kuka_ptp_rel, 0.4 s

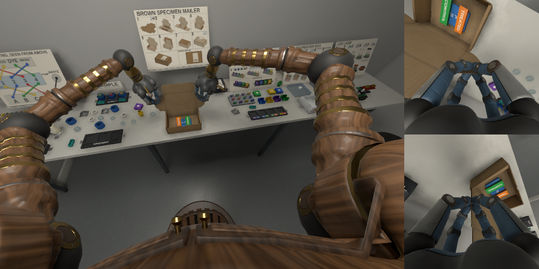R joints 36 93 -100 92 91 -65 -42, 783 -106 188, 17 19 -97, -15 97 17, 5, tips 0 -13 178, 12 0 179, 1 12 179, -12 -1 178. L joints 43 78 -83 89 82 -82 26, 791 187 189, 12 -22 -97, -94 30 -19, 4, tips 0 11 178, 12 1 178, 0 -12 177, -13 -1 178. Torso joints 387. Base. Head -8 56. Camera 110 -9 769, 56 -8 -83, -14 -99 0

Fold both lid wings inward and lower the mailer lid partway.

R: PTP_REL {A1 -0.26, A2 2.03, A3 -2.05, A4 5.30, A5 -5.75, A6 1.80, A7 21.84}
R: GRIP(0.0)
L: PTP_REL {A1 2.08, A2 -1.22, A3 -0.74, A4 7.78, A5 -6.82, A6 0.88, A7 21.62}
L: GRIP(0.0)
L: SET_middle({middle_x 1.2, middle_y -0.5, middle_z 0.8})
L: SET_ring({ring_x 0.7, ring_y 1.3, ring_z -0.5})
